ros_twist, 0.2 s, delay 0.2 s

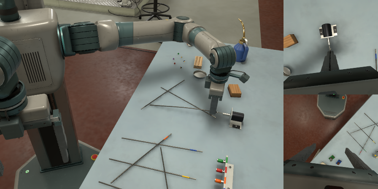R 598 71 260, 0 0 -100, 0 100 0, 128. L 330 693 41, -8 8 -99, 83 -55 -11, 3. Camera 1021 209 740, -76 21 -62, 27 96 0

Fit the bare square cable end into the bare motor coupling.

right_twist: {linear: {x: 0.000, y: 0.000, z: 0.000}, angular: {x: 0.00, y: 0.00, z: 0.00}}
right_gripper: {position: 0.128}
left_twist: {linear: {x: -0.004, y: 0.001, z: -0.001}, angular: {x: -0.01, y: -0.06, z: 0.00}}
left_gripper: {position: 0.000}
